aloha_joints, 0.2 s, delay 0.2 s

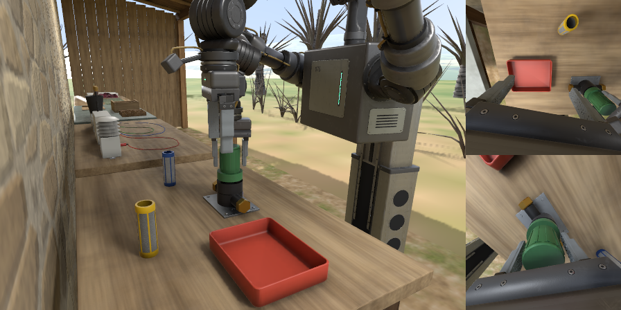R joints 109 -16 -108 79 -71 22 105, 475 100 129, 0 0 -100, 99 -16 0, 68. L joints 132 33 -132 92 -73 34 140, 552 345 253, 0 0 -100, 0 -100 0, 110. Torso joints 714. Base. Camera 657 880 373, -23 -94 -27, -97 24 0
[2.305, 0.579, -2.307, 1.598, -1.276, 0.588, 2.452, 1.00, 1.905, -0.279, -1.877, 1.374, -1.238, 0.390, 1.833, 0.62, 0.714, 0.000, 0.000, 0.000]

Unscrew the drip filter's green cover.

[2.303, 0.579, -2.308, 1.598, -1.274, 0.587, 2.452, 1.00, 1.902, -0.280, -1.876, 1.370, -1.242, 0.388, 2.410, 0.25, 0.715, 0.000, 0.000, 0.000]
